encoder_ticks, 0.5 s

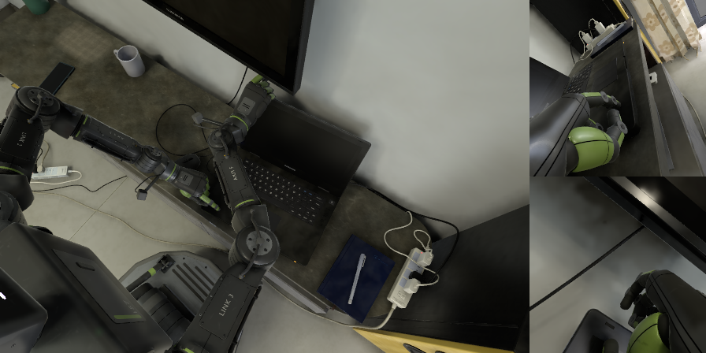R joints 68 -10 -89 51 -24 -52 100, 685 161 253, 76 14 -63, 62 12 77, 24, tips 19 20 107, 17 74 108, 6 44 74, -10 40 66, -21 39 59. L joints 65 54 -118 99 5 8 51, 376 145 5, 9 -25 -96, -36 90 -26, 0, tips 33 -78 95, 32 -110 121, 5 -40 64, -10 -38 58, -22 -37 55. Torso joints 226. Camera 257 -230 1029, 28 25 -93, 67 -74 0
2824,1929,1039,2625,1771,1456,3187,24,19,20,107,17,74,108,6,44,74,-10,40,66,-21,39,59,2789,2662,706,3176,2110,2137,2626,0,33,-78,95,32,-110,121,5,-40,64,-10,-38,58,-22,-37,55,226

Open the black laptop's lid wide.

2817,2009,1033,2837,1794,1329,3135,26,17,19,107,17,74,107,6,44,74,-10,40,66,-21,39,59,2890,2643,605,3198,2110,2122,2660,0,33,-78,95,35,-85,126,5,-40,65,-10,-38,58,-21,-37,55,226
